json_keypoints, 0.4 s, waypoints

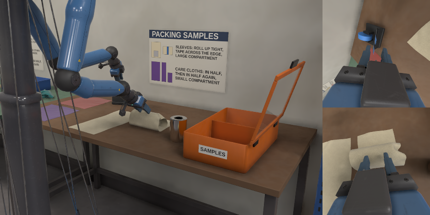R 427 -219 100, 77 0 -64, 0 -100 0, 43. L 653 136 181, 53 21 -82, -76 -30 -57, 34. Base. Camera -868 -1178 560, 80 53 -27, 55 -83 0
{"right": {"points": [334.9, -219.1, 176.9, 427.0, -187.6, 100.0, 427.1, -250.6, 100.2]}, "left": {"points": [589.1, 110.5, 279.2, 632.4, 127.6, 165.4, 673.6, 143.9, 196.4]}, "base": [0.0, 0.0, 0.000]}

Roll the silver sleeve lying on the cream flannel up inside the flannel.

{"right": {"points": [350.5, -218.8, 163.7, 442.5, -187.6, 86.6, 442.1, -250.6, 86.3]}, "left": {"points": [589.7, 110.6, 278.9, 633.0, 127.7, 165.0, 674.2, 144.1, 196.0]}, "base": [0.1, 0.0, 0.000]}
